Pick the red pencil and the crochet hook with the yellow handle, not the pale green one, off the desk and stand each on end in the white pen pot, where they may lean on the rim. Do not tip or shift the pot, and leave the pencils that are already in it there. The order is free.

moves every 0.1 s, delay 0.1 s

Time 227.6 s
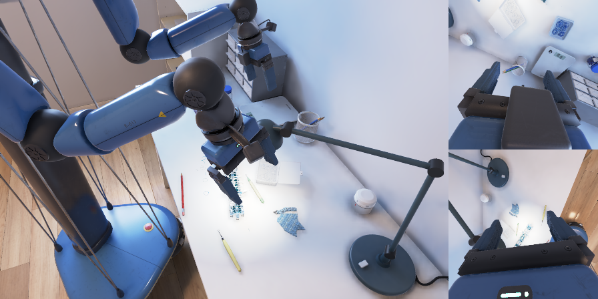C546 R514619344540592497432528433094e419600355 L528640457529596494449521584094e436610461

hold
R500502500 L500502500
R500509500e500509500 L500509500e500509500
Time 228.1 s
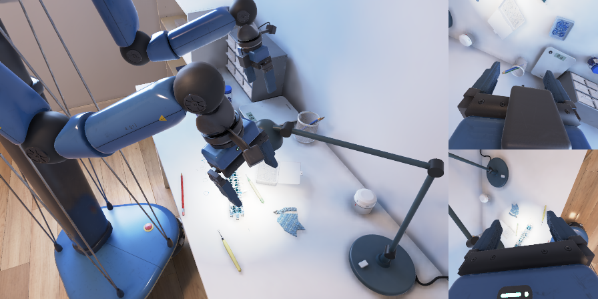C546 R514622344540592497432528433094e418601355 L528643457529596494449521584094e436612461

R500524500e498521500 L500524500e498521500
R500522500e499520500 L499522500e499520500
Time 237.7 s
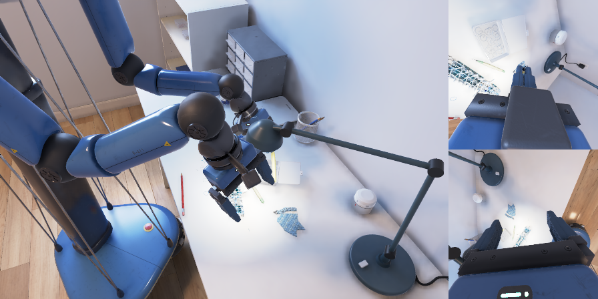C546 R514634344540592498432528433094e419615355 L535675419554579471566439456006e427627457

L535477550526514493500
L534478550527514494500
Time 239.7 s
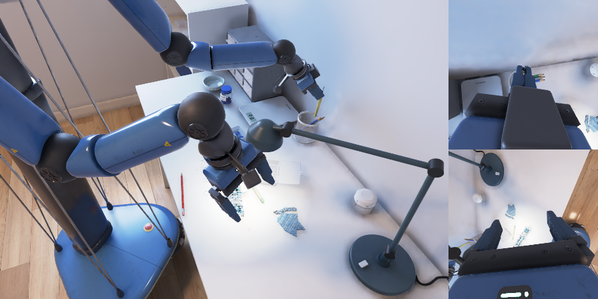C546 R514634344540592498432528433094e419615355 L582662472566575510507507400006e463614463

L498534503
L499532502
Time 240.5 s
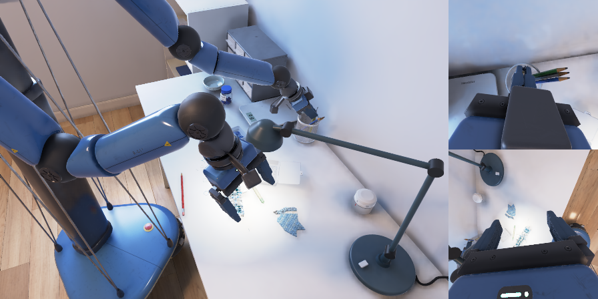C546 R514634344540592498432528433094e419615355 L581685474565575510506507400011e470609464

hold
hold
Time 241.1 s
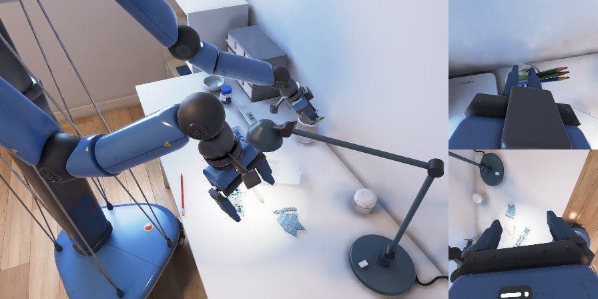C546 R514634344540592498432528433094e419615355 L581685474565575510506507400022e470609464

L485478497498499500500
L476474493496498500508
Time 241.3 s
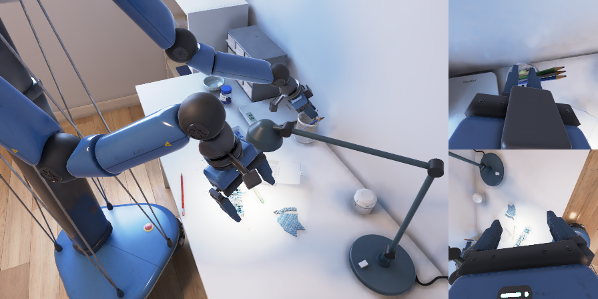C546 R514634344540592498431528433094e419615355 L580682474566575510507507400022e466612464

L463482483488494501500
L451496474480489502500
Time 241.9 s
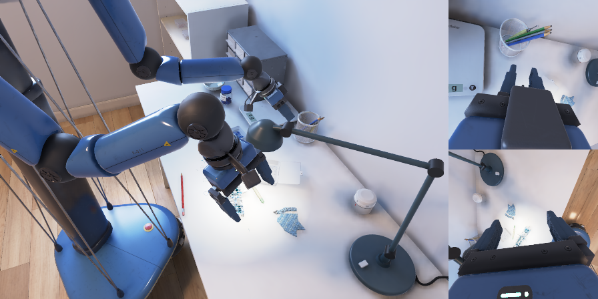C546 R514634344540592498432528433094e419615355 L552677460560579494527472408030e437625461

L446514466474486511500
L445513467475486513500
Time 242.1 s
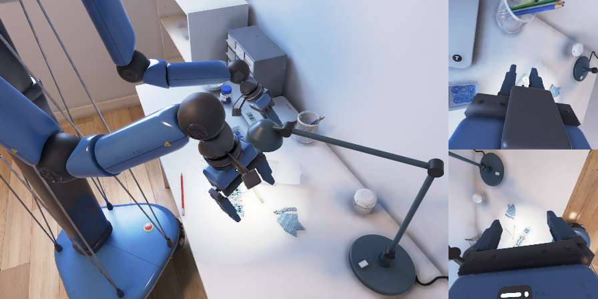C546 R514634344540592498432528433094e419615355 L540680453557581484539456419030e427627461

L444513467475486514500
L444514467476486516500
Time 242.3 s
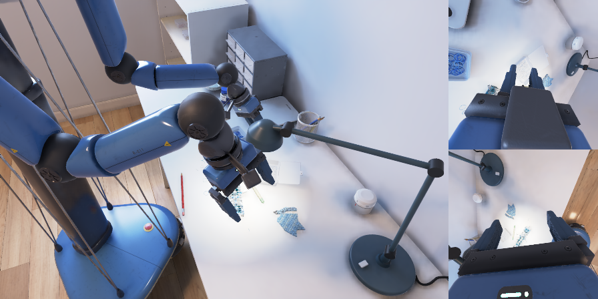C546 R514634344540592498432528433094e419615355 L531682447553582477548449429030e419628461

L444514468478486518500
L443513468479487520500
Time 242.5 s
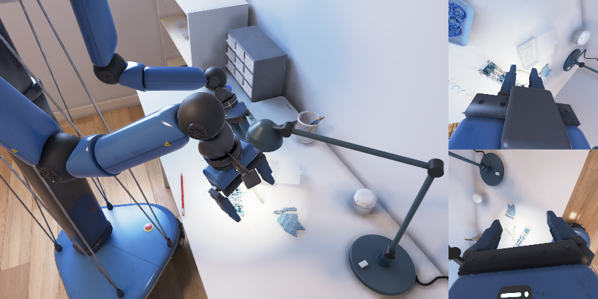C546 R514634344540592498432528433094e419615355 L519685440547582467561443445030e410628461

L443514469481486522500
L443516470483486523500
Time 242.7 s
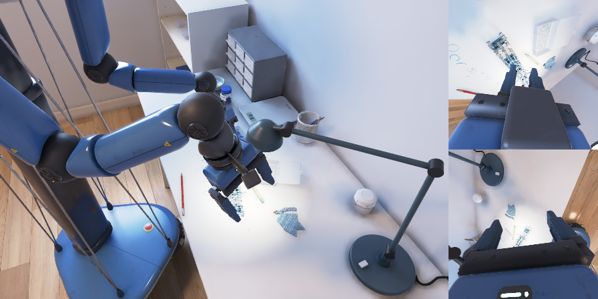C546 R514634344540592498432528433094e419615355 L503689432537582456577447465030e403627461

L443519472484486524500
L445521475485486525500
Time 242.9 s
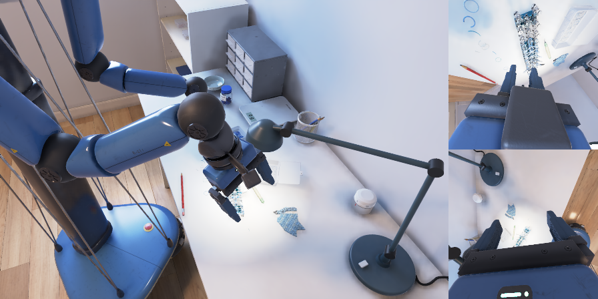C546 R514634344540592498432528433094e419615355 L491692425528582449589458481030e397626463

L450523480487486523500
L457523485489487520500
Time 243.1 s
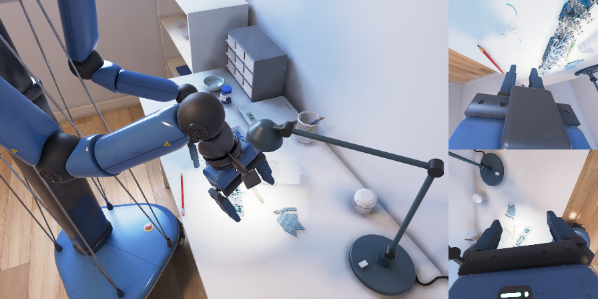C546 R514634344540592498432528433094e419615355 L478697419518580443597475495030e393625464

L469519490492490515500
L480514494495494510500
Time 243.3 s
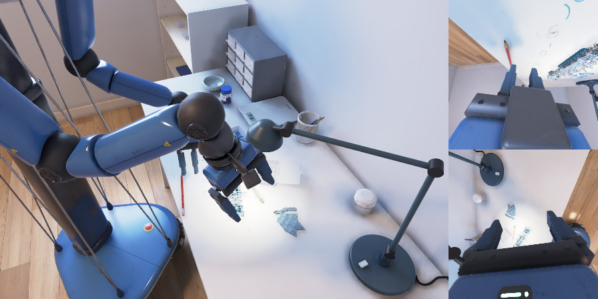C546 R514634344540592498432528433094e419615355 L471701417513578439599486504030e389624465

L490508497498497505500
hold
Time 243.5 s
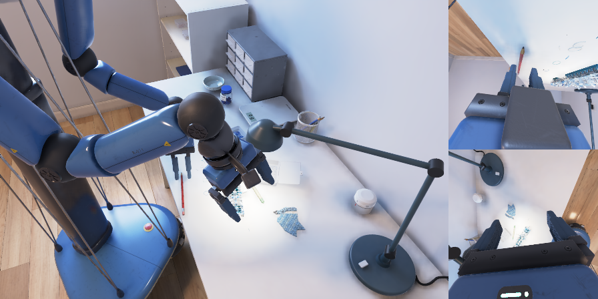C546 R514634344540592498432528433094e419615355 L464705415509575435599499512030e389624466

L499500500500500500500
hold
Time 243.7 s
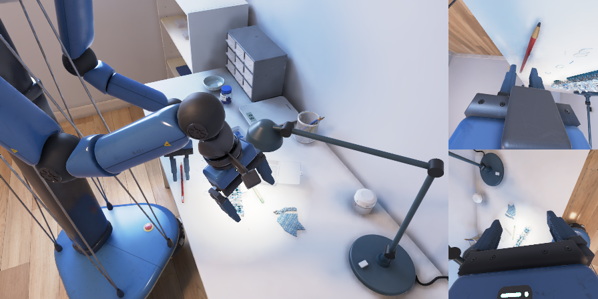C546 R514634344540592498432528433094e419615355 L463706414509575435599500513030e389624466

L500498501
L500490506502500500500
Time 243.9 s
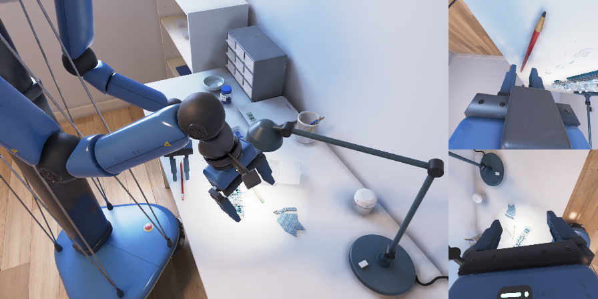C546 R514634344540592498432528433094e419615355 L463706414509575435599500513030e388624466

L498485513505500500500
L497493520512500501500
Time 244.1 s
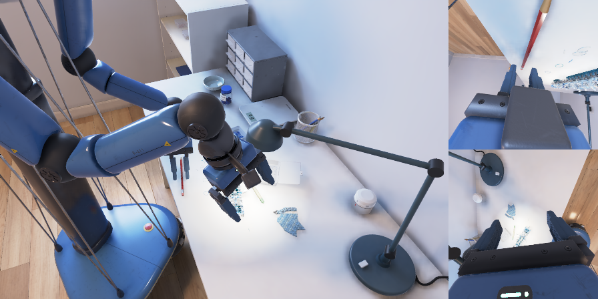C546 R514634344540592498432528433094e419615355 L463704415509576436599500513030e387624466

L496505525516500502500
L496512524513500502500
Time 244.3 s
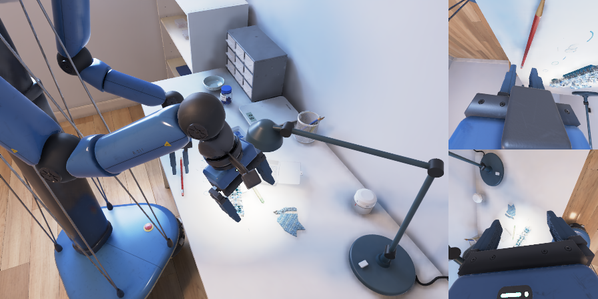C546 R514634344540592498432528433094e419615355 L462702420508581442599499513030e385623466

L497512519507499502500
L499507510
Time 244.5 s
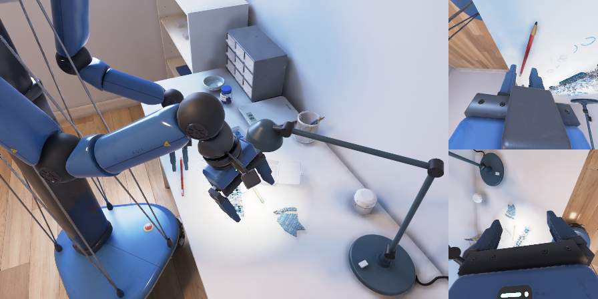C546 R514634344540592498432528433094e419615355 L461704424507586450599499513030e384623466

L500502503501500500500
hold
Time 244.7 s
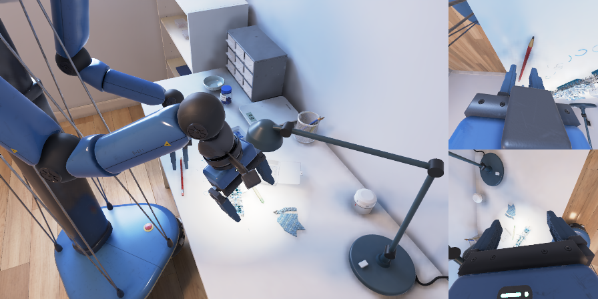C546 R514634344540592498432528433094e419615355 L461706428506588453599500514030e385623464

hold
L501495492498500500500
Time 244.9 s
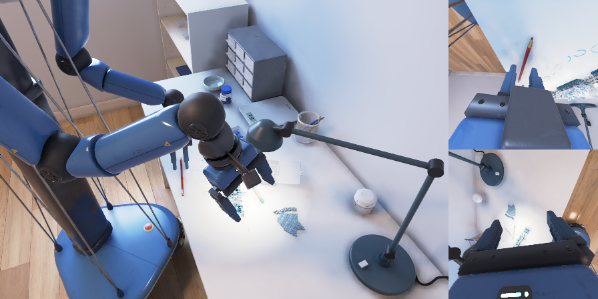C546 R514634344540592498432528433094e419615355 L461706428507588453599500514030e385623465

L502490485497501500500
L502490487496501500500
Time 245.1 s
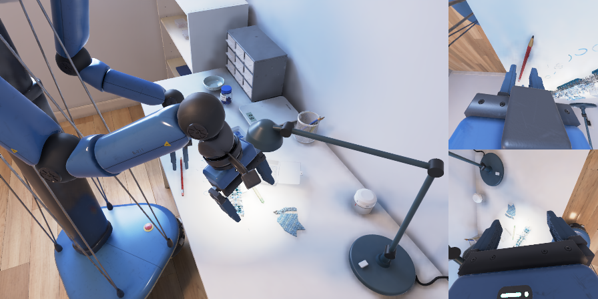C546 R514634344540592498432528433094e419615355 L461706426507588452599500514030e385623465

L501493495496500501500
L499501509504499501500
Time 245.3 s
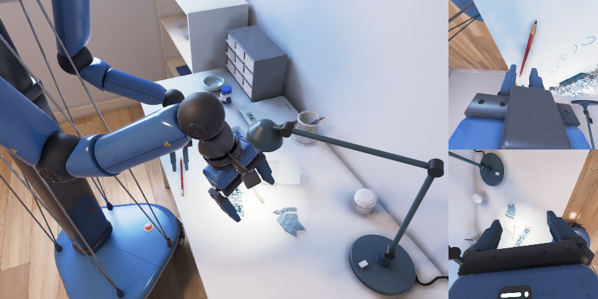C546 R514634344540592498432528433094e419615355 L462703423506586450599500513030e385623466

L497508522512500501500
L496510523511500501500
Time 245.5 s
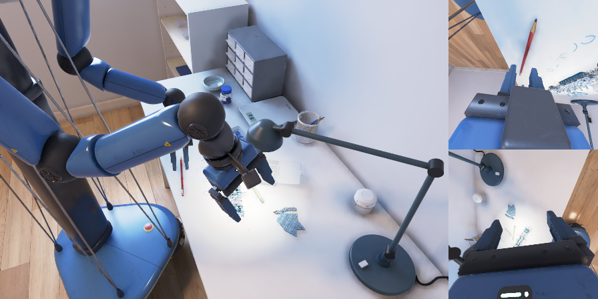C546 R514634344540592498432528433094e419615355 L462703424506586450599501513030e385623466

L497508517507499500500
L498505509504500500500
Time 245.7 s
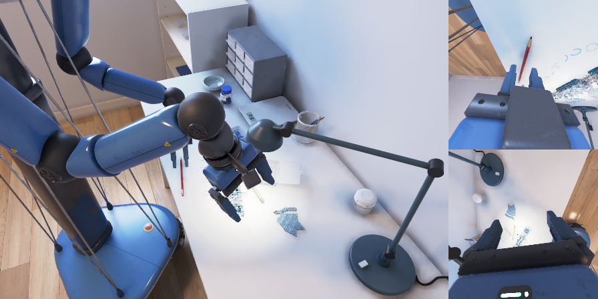C546 R514634344540592498432528433094e419615355 L461705429505591458599501513030e384623465

hold
hold
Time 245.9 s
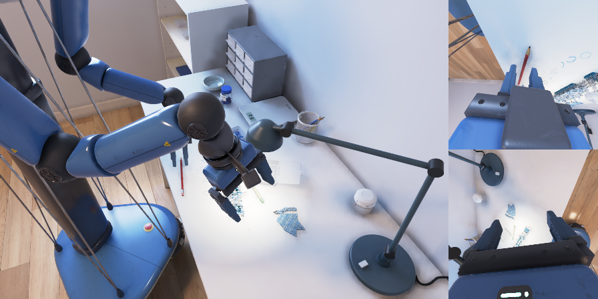C546 R514634344540592498432528433094e419615355 L460707432505593462599500514030e384622465

hold
L500503500
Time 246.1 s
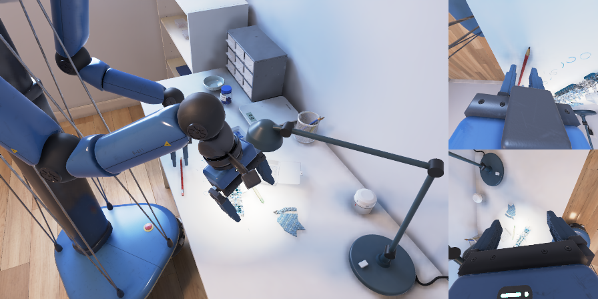C546 R514634344540592498432528433094e419615355 L460707433505593463599500513030e384622465

L500506500
L500507500
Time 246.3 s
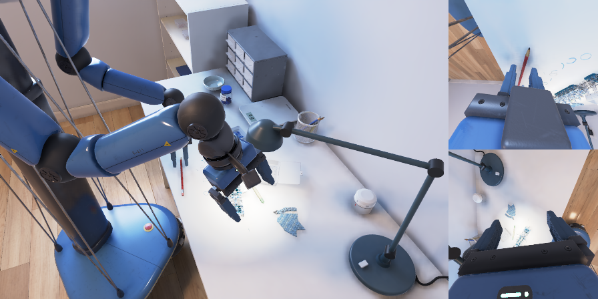C546 R514634344540592498432528433094e419615355 L460708433505593463599500513030e384623465

L500506500500499500500
hold
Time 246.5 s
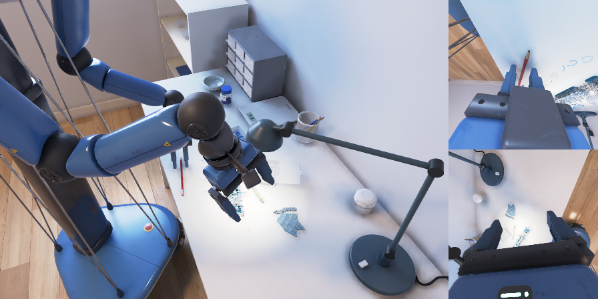C546 R514634344540592498432528433094e419615355 L460709433505593463599500514030e385623465

hold
L500500500500500500470
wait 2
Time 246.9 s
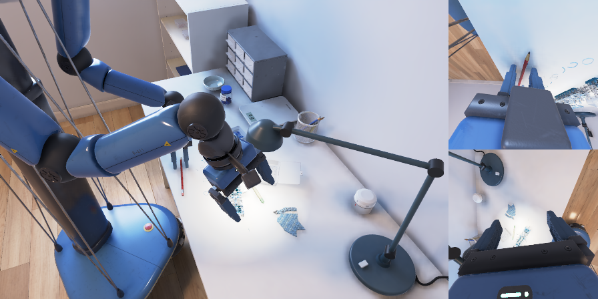C546 R514634344540592498432528433094e419615355 L460710432505593463599500514030e385623465

hold
hold
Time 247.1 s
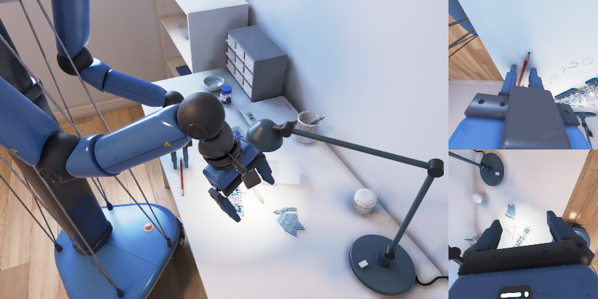C546 R514634344540592498432528433094e419615355 L460710433505593463599500514021e385623465

L500499500
hold
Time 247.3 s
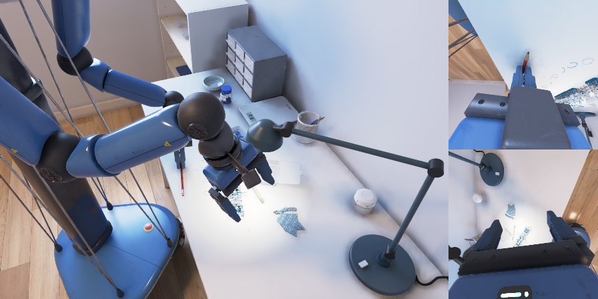C546 R514634344540592498432528433094e419615355 L460710432505593463599500514006e385623465

hold
L500499500
L500494500
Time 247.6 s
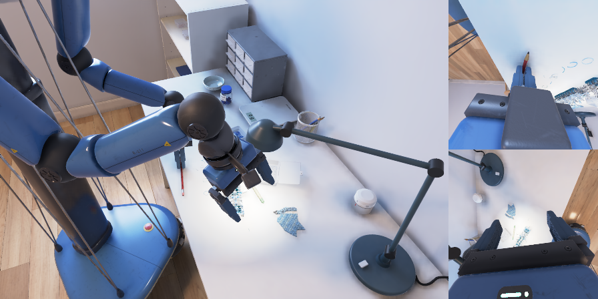C546 R514634344540592498432528433094e419615355 L460710432505593463599500514006e385623465

L500488500
L500481500
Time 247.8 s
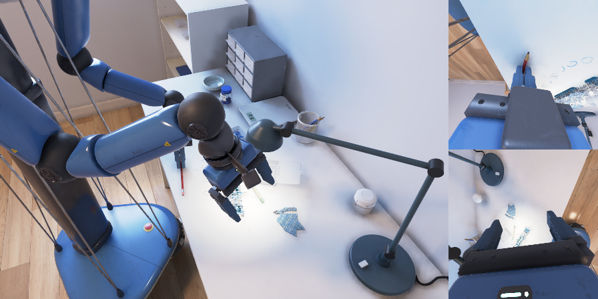C546 R514634344540592498432528433094e419615355 L461709432505593463599500514006e385623465

L499477500
L500485500
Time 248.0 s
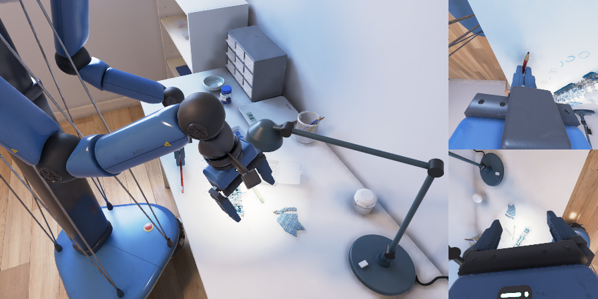C546 R514634344540592498432528433094e419615355 L461705433505593463599500514006e383622465

L500495500
hold
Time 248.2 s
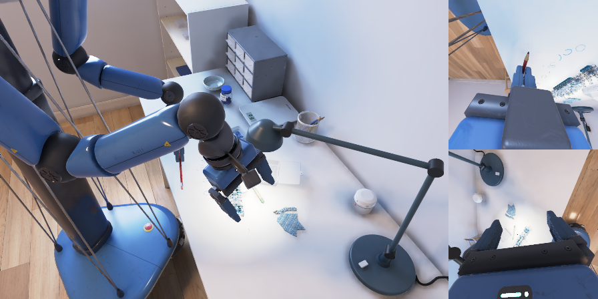C546 R514634344540592498432528433094e419615355 L460701433505593463599500514006e382622466

hold
L510494501503504495500
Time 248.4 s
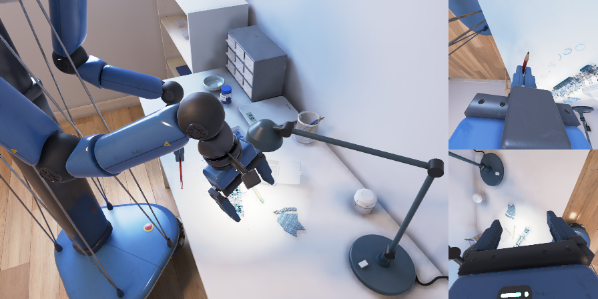C546 R514634344540592498432528433094e419615355 L460701433505593463599500514006e382622466

L522487503505508489500
L534480506507512484500
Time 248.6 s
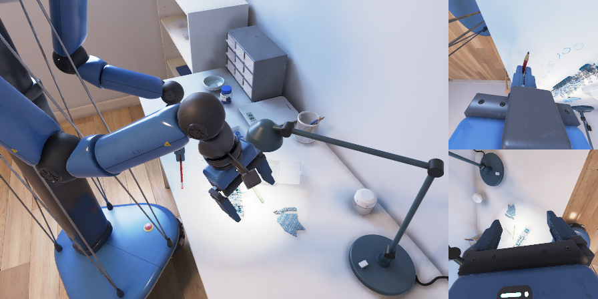C546 R514634344540592498432528433094e419615355 L462700433507593464599497512006e383622466

L543476508509515480500
L551474510511516477500
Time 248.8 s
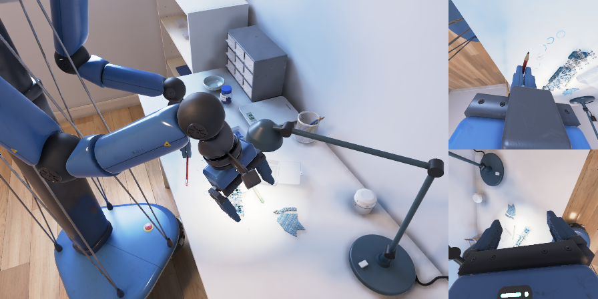C546 R514634344540592498432528433094e419615355 L469696434515593468599485502006e384622466

L554473513512517476500
L555473516513517477500
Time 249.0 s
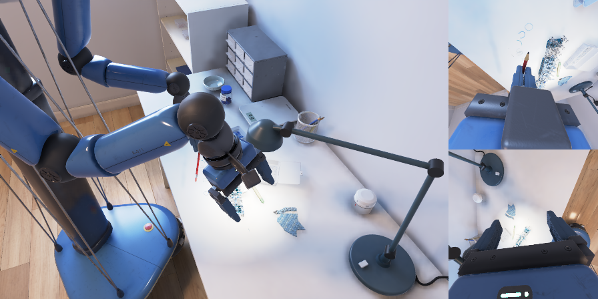C546 R514634344540592498432528433094e419615355 L481690436528592473594468488006e387623466

L554474518514517479500
L553475519515516481500
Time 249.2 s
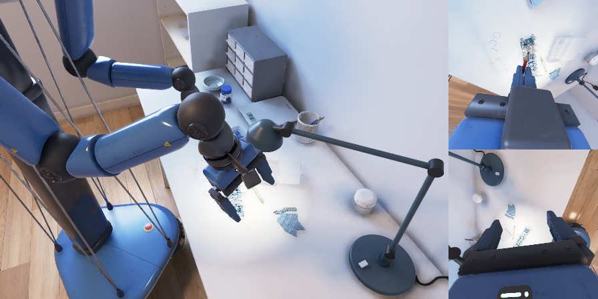C546 R514634344540592498432528433094e419615355 L493684439541588477584454472006e390625464

L553476520516516483500
L553475519518516485500
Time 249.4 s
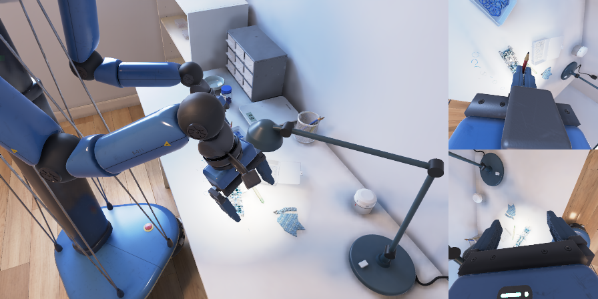C546 R514634344540592498432528433094e419615355 L505678444551584481572446457006e396626463

L553475518519516487500
L553475518519516489500
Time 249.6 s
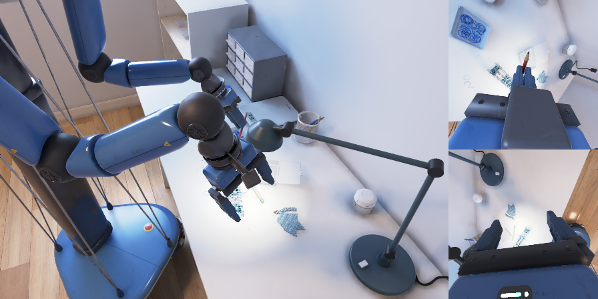C546 R514634344540592498432528433094e419615355 L514674447556581484563445445006e403627461

L552475518519516490500
L551475518519516490500
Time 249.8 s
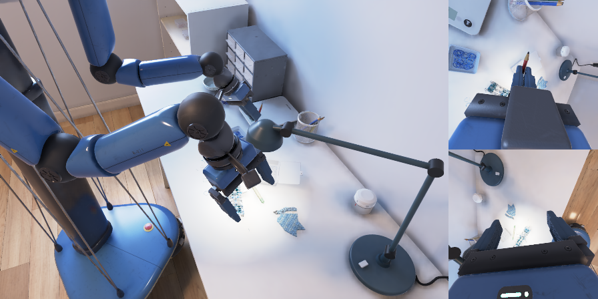C546 R514634344540592498432528433094e419615355 L526669451562577488550449430006e412628461

L551475518520516490500
L552476519521516491500
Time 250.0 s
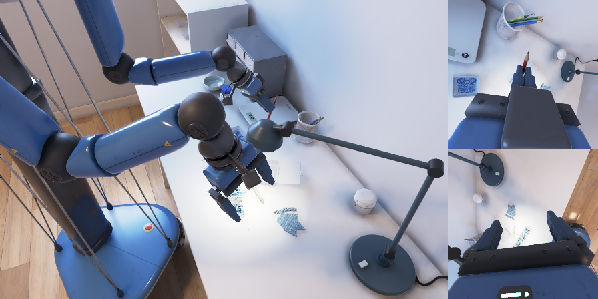C546 R514634344540592498432528433094e419615355 L538663455567574491537457418006e421628461

L553478519522516491500
L553481518521516490500
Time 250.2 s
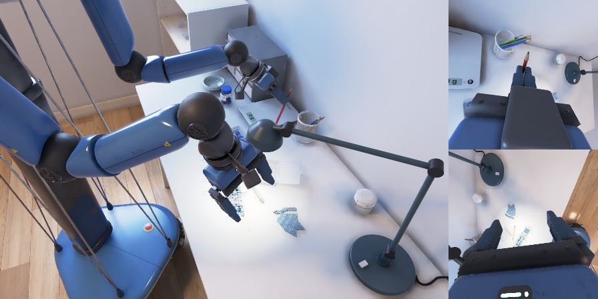C546 R514634344540592498432528433094e419615355 L549658459571570493523468408006e431626461

L553483516520516489500
L550487513518513489500
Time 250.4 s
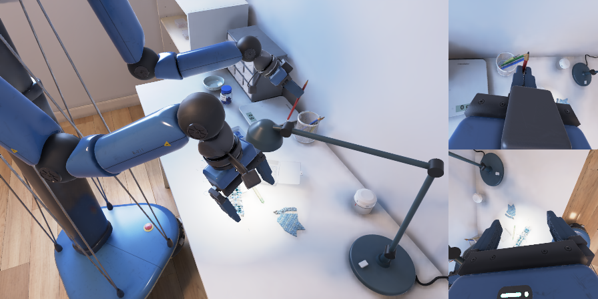C546 R514634344540592498432528433094e419615355 L564653464576564496506487401006e440624462

L544491510515510490500
L533495506510507491500
